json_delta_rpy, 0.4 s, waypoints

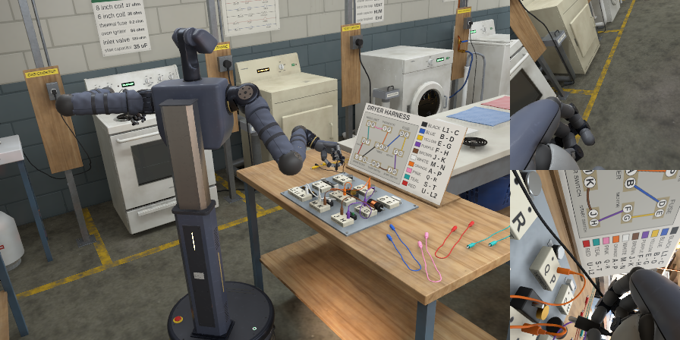R 138 -572 130, -67 -43 -60, 52 -85 4, 1, tips 17 35 107, 18 56 109, 7 45 63, -10 43 56, -22 42 51. L 319 432 271, -6 -33 -94, -99 17 0, 13, tips 17 -27 106, 18 -67 108, 6 -44 74, -10 -40 66, -21 -39 60. Base. Camera -1631 -723 865, 89 26 -38, 25 -97 -8

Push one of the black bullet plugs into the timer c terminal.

{"right": {"position": {"x": -28.9, "y": -11.0, "z": -57.8}, "rotation": {"roll": -5.1, "pitch": 8.3, "yaw": -8.3}, "thumb": {"thumb_x": 4.0, "thumb_y": 22.9, "thumb_z": -15.1}, "index": {"index_x": 4.6, "index_y": -21.0, "index_z": -16.3}, "middle": {"middle_x": 0.0, "middle_y": 0.0, "middle_z": -0.1}, "ring": {"ring_x": -0.2, "ring_y": 0.2, "ring_z": -0.1}, "little": {"little_x": 0.4, "little_y": 0.0, "little_z": -0.2}}, "left": {"position": {"x": 0.2, "y": 0.2, "z": 0.0}, "thumb": {"thumb_x": 0.0, "thumb_y": 0.2, "thumb_z": -0.1}, "index": {"index_x": 0.0, "index_y": -0.1, "index_z": 0.1}, "middle": {"middle_x": 0.0, "middle_y": -0.1, "middle_z": -0.3}, "ring": {"ring_x": -0.1, "ring_y": -0.1, "ring_z": -0.9}, "little": {"little_x": 0.7, "little_y": 0.0, "little_z": -0.5}}}
